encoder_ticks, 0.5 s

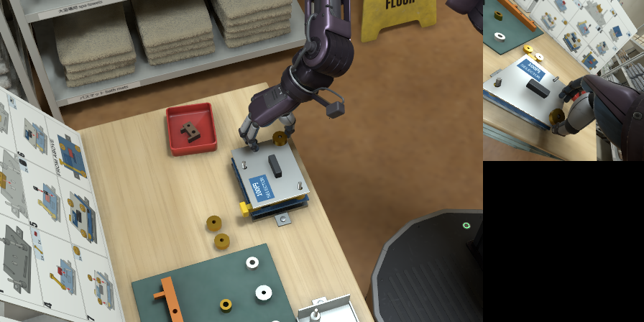R joints 120 49 -126 125 60 -65 91, 484 -165 911, 0 0 -100, 99 -13 0, 46, tips 5 7 104, 20 65 106, 5 65 105, -9 34 56, -18 33 50. Torso joints 568. Base. Camera 766 553 1923, -18 -56 -81, -94 34 -3
3415,2606,619,3470,2727,1305,3088,46,5,7,104,20,65,106,5,65,105,-9,34,56,-18,33,50,568,0,0,2048

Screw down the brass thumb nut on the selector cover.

3409,2580,617,3409,2743,1335,3065,30,18,23,103,20,65,106,5,66,105,-9,34,56,-17,33,50,568,0,0,2049
